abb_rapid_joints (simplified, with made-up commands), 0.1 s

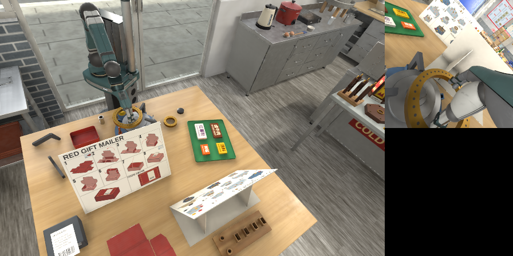R joints -54 11 104 29 -3, 375 452 161, 2 -3 -100, 56 83 -1, 86, tips 15 4 127, 23 106 124, 6 104 126. Torso joints 475. Base. Camera 980 984 1007, -63 -17 -76, -41 90 13
MoveAbsJ [-53.8,10.9,103.7,29.0,-3.1], v10, fine, tool0;
g_MoveTo 85.6;
Set_thumb [14.9,4.3,126.6];
Set_index [23.4,105.6,124.4];
Set_middle [6.0,104.2,125.9];
Set_torso [475.0];
Set_base [0.0,0.0,0.0];

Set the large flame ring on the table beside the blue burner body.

MoveAbsJ [-55.2,9.0,103.6,31.0,-3.2], v150, fine, tool0;
g_MoveTo 96.0;
Set_thumb [12.9,-43.7,103.6];
Set_index [26.0,123.9,114.5];
Set_middle [2.5,139.9,110.3];
